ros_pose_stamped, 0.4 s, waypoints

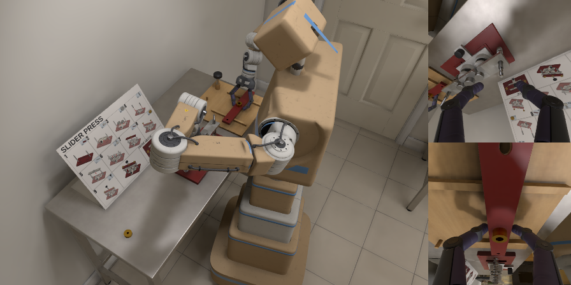R 247 -299 25, 11 41 -91, -97 26 0, 40, tips 0 -28 146, 0 29 147. L 363 121 171, 27 -26 -93, 72 69 1, 59, tips 0 38 146, 0 -37 147. Base. Camera 3 922 1200, 19 -62 -76, -96 -29 0
right_pose: {position: {x: 0.2468, y: -0.2988, z: 0.0248}, orientation: {x: -0.595, y: 0.774, z: 0.133, w: 0.171}}
right_gripper: {position: 0.0396}
right_thumb: {thumb_x: 0.0000, thumb_y: -0.0275, thumb_z: 0.1460}
right_index: {index_x: 0.0000, index_y: 0.0286, index_z: 0.1468}
left_pose: {position: {x: 0.3625, y: 0.1211, z: 0.1711}, orientation: {x: 0.386, y: 0.903, z: -0.069, w: 0.178}}
left_gripper: {position: 0.0587}
left_thumb: {thumb_x: 0.0000, thumb_y: 0.0382, thumb_z: 0.1456}
left_index: {index_x: 0.0000, index_y: -0.0372, index_z: 0.1467}
base: {forward: 0.0000, left: 0.0000, turn_left: 0.000}

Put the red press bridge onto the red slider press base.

right_pose: {position: {x: 0.2464, y: -0.2983, z: 0.0250}, orientation: {x: -0.595, y: 0.774, z: 0.133, w: 0.170}}
right_gripper: {position: 0.0209}
right_thumb: {thumb_x: 0.0000, thumb_y: -0.0164, thumb_z: 0.1429}
right_index: {index_x: 0.0000, index_y: 0.0121, index_z: 0.1425}
left_pose: {position: {x: 0.3902, y: 0.2194, z: 0.1591}, orientation: {x: 0.278, y: 0.946, z: -0.038, w: 0.160}}
left_gripper: {position: 0.0598}
left_thumb: {thumb_x: 0.0000, thumb_y: 0.0385, thumb_z: 0.1456}
left_index: {index_x: 0.0000, index_y: -0.0382, index_z: 0.1465}
